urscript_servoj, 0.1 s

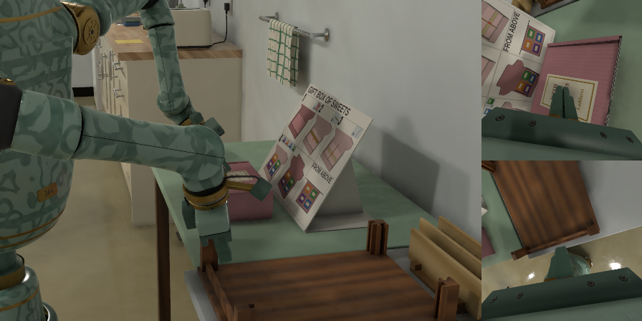R joints 92 27 -105 81 -96 62 9, 541 -69 933, 6 37 -93, 42 -85 -32, 0. L joints 0 107 -64 117 105 32 91, 311 503 877, 69 -6 -72, -66 -48 -59, 1. Torso joints 359. Base. Camera 923 -1014 1412, -34 89 -30, 93 36 1
servoj([1.6028, 0.4650, -1.8292, 1.4204, -1.6833, 1.0876, 0.1560]) # right
rq_move(255) # right
servoj([-0.0066, 1.8590, -1.1128, 2.0436, 1.8344, 0.5552, 1.5848]) # left
rq_move(253) # left
set_torso([0.359])
set_base([0.000, 0.000, 0.0000])

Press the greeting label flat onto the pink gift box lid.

servoj([-0.0046, 1.8304, -1.0942, 2.0044, 1.8325, 0.5241, 1.6002]) # left
rq_move(242) # left
